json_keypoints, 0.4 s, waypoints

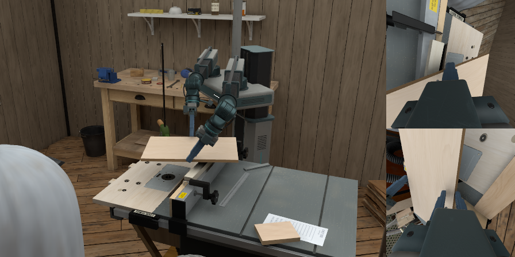R 465 538 155, 24 52 -82, -36 -73 -58, 23. L 566 762 152, 52 -22 -83, 75 -36 56, 0. Camera 1074 2027 799, -36 -86 -36, -92 38 0
{"right": {"points": [436.1, 475.6, 253.0, 473.2, 554.0, 167.3, 457.4, 522.2, 142.3]}, "left": {"points": [504.1, 788.5, 251.0, 573.6, 758.3, 157.4, 558.7, 765.4, 146.2]}}

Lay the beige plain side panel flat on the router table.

{"right": {"points": [488.3, 468.5, 255.7, 537.8, 541.7, 172.1, 519.4, 515.6, 147.9]}, "left": {"points": [596.7, 755.7, 251.4, 660.1, 711.8, 158.9, 645.4, 721.8, 146.6]}}
